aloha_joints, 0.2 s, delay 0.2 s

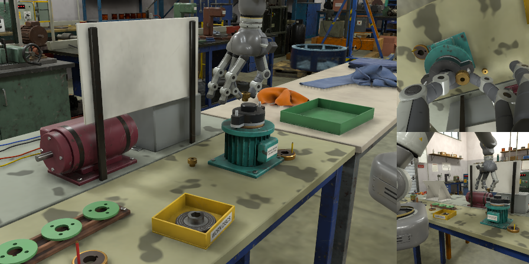R joints 2 27 37 91 -40 76 -84, 582 249 241, 5 2 -100, -22 98 1, 22, tips 0 -25 175, 30 94 176, 0 21 178, -30 95 176. Torso joints 720. Camera -474 720 495, 91 -29 -31, -30 -95 1
[0.041, 0.479, 0.654, 1.595, -0.697, 1.324, -1.474, 0.15, 0.000, -0.025, 0.175, 0.030, 0.094, 0.176, 0.000, 0.021, 0.178, -0.030, 0.095, 0.176, 0.720]

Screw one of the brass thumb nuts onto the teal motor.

[-0.035, 0.575, 0.622, 1.494, -0.746, 1.395, -1.439, 0.04, 0.000, -0.013, 0.171, 0.030, 0.094, 0.176, 0.000, 0.002, 0.171, -0.030, 0.095, 0.175, 0.720]
